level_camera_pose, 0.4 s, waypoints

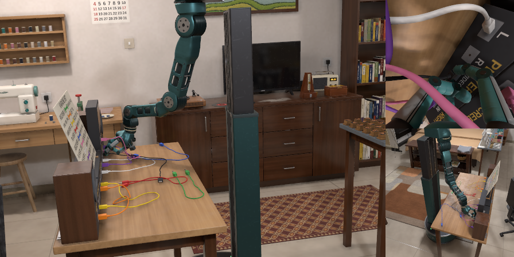R -445 594 2055, -76 64 -12, -63 -77 -11, 27, tips 0 30 107, 15 9 149, -16 9 149. Base. Camera 628, -1 23 97, 100 5 0
R389649764424564488437423489027t500500500i500500500m500500500 B500500500

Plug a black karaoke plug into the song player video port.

R390649764424564489437423489013i483491490m518490490
